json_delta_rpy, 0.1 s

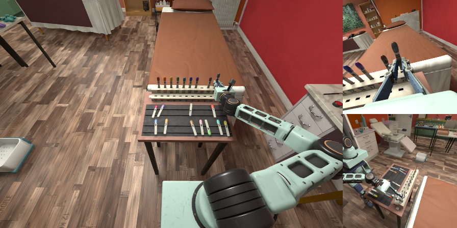R 695 -153 117, 95 -1 -30, -1 -100 0, 13. Base. Camera -6 135 713, 61 0 -80, 0 -100 0

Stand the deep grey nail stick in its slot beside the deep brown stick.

{"arm": {"position": {"x": 0.0, "y": 0.3, "z": -0.5}, "grip": 0.06}}
